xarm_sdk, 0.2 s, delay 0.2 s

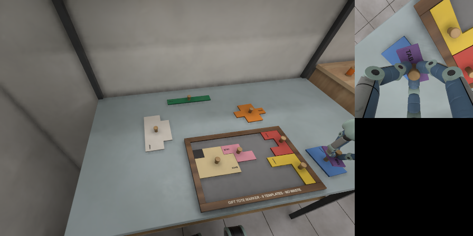R 254 -339 85, 1 -2 -100, 90 44 0, 9, tips 0 -12 146, 11 6 146, -11 6 146. Base. Camera 81 197 528, 67 -12 -73, -17 -99 0
arm.set_servo_cartesian([254.3, -339.1, 85.4, 180.0, 1.0, 116.0])
arm.set_gripper_position(53)
arm.move_thumb(0.0, -12.0, 146.0)
arm.move_index(10.7, 6.5, 145.8)
arm.move_middle(-10.9, 6.4, 145.8)
base.move(0.0, 0.0, 0.0)

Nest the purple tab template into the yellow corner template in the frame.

arm.set_servo_cartesian([241.4, -248.3, 79.8, 179.8, 0.4, 127.7])
arm.set_gripper_position(0)
arm.move_thumb(0.0, -3.5, 141.8)
arm.move_index(0.1, 0.0, 139.8)
arm.move_middle(-0.4, 0.4, 139.8)
base.move(0.0, -0.1, 0.0)
